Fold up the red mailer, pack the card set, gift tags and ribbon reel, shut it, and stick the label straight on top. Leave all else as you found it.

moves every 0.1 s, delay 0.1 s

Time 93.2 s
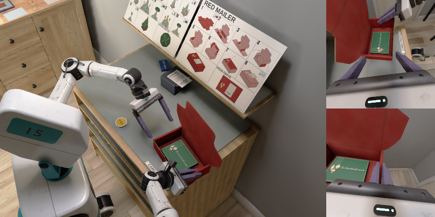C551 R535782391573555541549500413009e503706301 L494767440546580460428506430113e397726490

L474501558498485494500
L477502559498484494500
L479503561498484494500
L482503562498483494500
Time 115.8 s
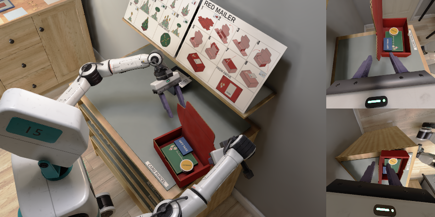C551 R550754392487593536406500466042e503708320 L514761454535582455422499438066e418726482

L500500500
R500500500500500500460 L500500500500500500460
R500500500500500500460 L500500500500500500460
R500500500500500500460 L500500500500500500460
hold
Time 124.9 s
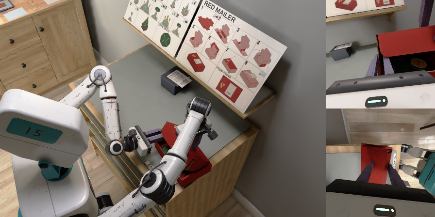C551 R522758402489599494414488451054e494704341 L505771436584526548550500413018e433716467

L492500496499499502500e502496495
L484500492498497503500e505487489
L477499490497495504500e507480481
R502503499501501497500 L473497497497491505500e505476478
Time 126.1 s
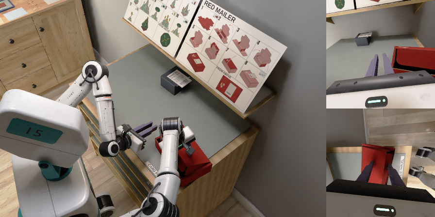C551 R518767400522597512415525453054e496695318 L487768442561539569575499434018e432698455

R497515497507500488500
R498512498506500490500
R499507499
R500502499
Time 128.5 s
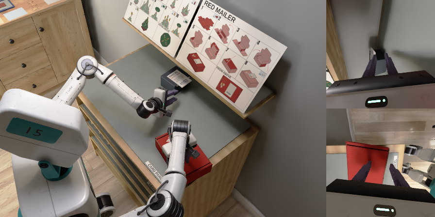C551 R514777397500600501413501451070e500702323 L514775496553541574488590458030e419711477

R499502501 L510497515521506499500
L506498507511503499500
hold
hold
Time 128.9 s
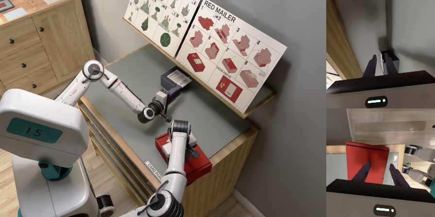C551 R514777397501600501413501451070e500702323 L518774502559521578487598483030e423715476

hold
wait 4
R500495501 L506502510501499499500
R502488501501500500500 L512503520502498499500
R513483501505500499500 L513504521502498499500
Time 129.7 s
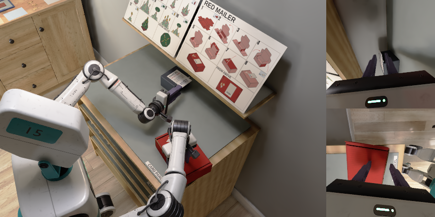C551 R514777397500600501413501451070e499702323 L519774504559520578488598484030e424716476

R525483499510500498500 L511502518502499498500
R535485499513500496500 L509501515502499499500
R538487500514500496500e505503473 L507501513502499499500
R532489500512500497500 L504501507
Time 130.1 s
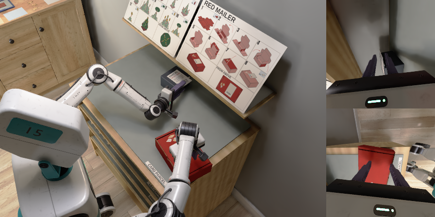C551 R523770397504599513413510452070e501702316 L524775512557517581490599487030e427720475

R522492499509500497500
R511496500 L500500500
hold
R500500501500500500500
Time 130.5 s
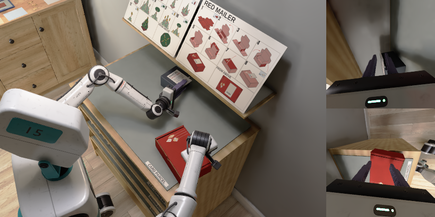C551 R534766397508596527414520454070e502703309 L525775514557515581491599488030e428721475

hold
R500500499500500500460 L500500500500500500470
R499500498500500500460
R499500498500501500460
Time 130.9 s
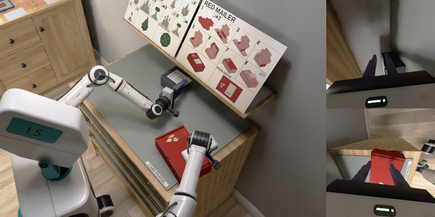C551 R534766397508596527414520454070e502703309 L526775514557515581491599487030e428721475

R500500498500501500460
R500500499500500500460
R500500500500500500470
hold
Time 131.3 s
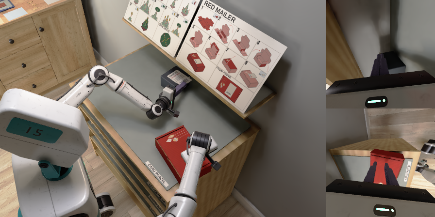C551 R533766396508596527413520454024e502703308 L525775514557515581491599488000e428722475

hold
L500500500
L500495499
L501488499
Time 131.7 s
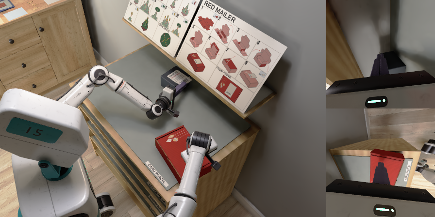C551 R533766396508596527413520454000e502703308 L525775514557515581491599488000e428721475

L501481498
L501476496499501501500
L500476487497505502500e483485507
L500478475494512503500e473484512
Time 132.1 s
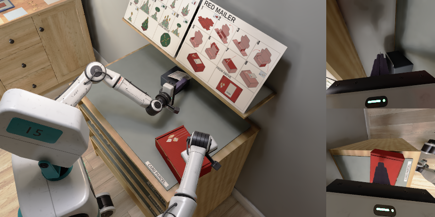C551 R534766396508596527413520454000e502703308 L526766512558517580490599487000e425717475

L498484461491519506500e461487518
L497490448489525507500e454498523
L496492441490529507500e455503521
L494493440493530506500e460505516
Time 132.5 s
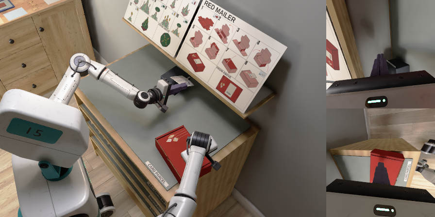C551 R533766396508596527413520454000e502704308 L524760493577532555476595478000e410713483

L493494439495530504500e466506512
L493496438495529503500e474505508
L492497438496529502500e479508507
L491499438497530500500e483507505
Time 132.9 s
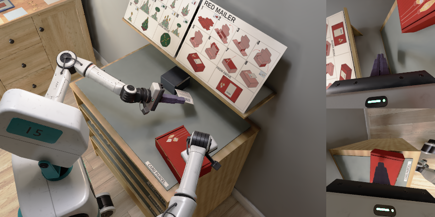C551 R533766396508596527413520454000e502704308 L521757466590540514462591485000e395714488

L491501439497530497500e488503503
L491501439496530494500e495501501
L489502439495530493500
L488504439494530491500
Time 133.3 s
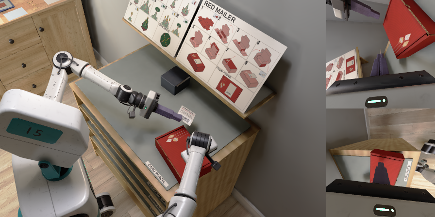C551 R533766396508596527413520454000e502704308 L517757439590534471464593498000e390716490

L488505439492530490500
L487506442490529489500
L489505453491523491500
L491504467493516493500
